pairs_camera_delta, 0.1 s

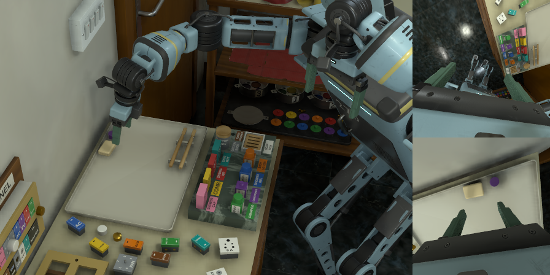R -240 -17 1840, -19 72 67, 30 -61 73, 71. L 267 -83 1384, -3 76 65, -68 -49 54, 110. Base. Camera 1255, 3 -76 -64

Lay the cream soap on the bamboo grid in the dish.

R: position x=-36 y=+13 z=+9 rotation rx=+0.6 ry=-0.5 rz=+1.4 | L: position x=+0 y=+0 z=+0
